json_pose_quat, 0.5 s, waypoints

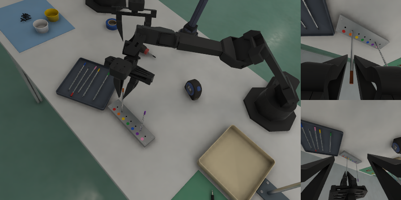R 312 -77 165, 40 36 -84, -68 73 0, 66. L 496 45 127, 48 14 -87, -28 96 0, 13. Camera 785 295 713, -48 -25 -84, -63 77 14
{"right": {"position": [0.312, -0.077, 0.165], "rotation": [0.263, -0.350, 0.893, 0.101], "gripper": 0.066}, "left": {"position": [0.496, 0.045, 0.127], "rotation": [0.256, -0.134, 0.957, 0.036], "gripper": 0.013}}

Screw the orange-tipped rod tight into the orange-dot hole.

{"right": {"rotation": [0.262, -0.350, 0.894, 0.100]}, "left": {"position": [0.496, 0.047, 0.130], "rotation": [0.259, -0.130, 0.956, 0.039], "gripper": 0.000}}
